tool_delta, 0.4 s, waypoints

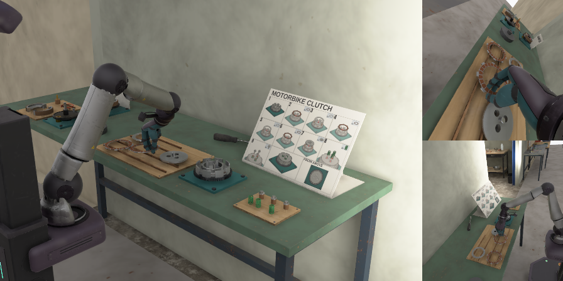R -226 737 1835, 0 100 0, -64 0 77, 9, tips 15 33 125, 24 57 126, 6 57 126, -10 42 56, -22 42 51. Base. Camera 787, 0 36 93, 100 0 0

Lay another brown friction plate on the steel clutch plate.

R482388475500500556491t501512497i499494498m499492496r500500500l501499501 B499500500
